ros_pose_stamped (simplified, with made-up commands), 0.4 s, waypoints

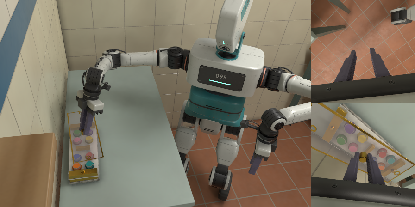R 523 -496 124, 26 -14 -95, 48 88 0, 21. L 450 210 113, 0 0 -100, -100 3 0, 38. Base. Camera 1256 33 1014, -73 -22 -64, -32 94 5
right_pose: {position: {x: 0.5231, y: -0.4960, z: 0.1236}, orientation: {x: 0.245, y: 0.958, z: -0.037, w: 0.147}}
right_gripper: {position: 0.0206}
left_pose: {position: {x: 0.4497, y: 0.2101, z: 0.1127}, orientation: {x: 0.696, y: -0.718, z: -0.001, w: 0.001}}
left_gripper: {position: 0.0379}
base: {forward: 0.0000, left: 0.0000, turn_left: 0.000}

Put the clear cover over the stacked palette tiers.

right_pose: {position: {x: 0.5525, y: -0.4903, z: 0.1063}, orientation: {x: 0.295, y: 0.943, z: -0.044, w: 0.150}}
right_gripper: {position: 0.0000}
left_pose: {position: {x: 0.4494, y: 0.2101, z: 0.1133}, orientation: {x: 0.696, y: -0.718, z: 0.000, w: 0.001}}
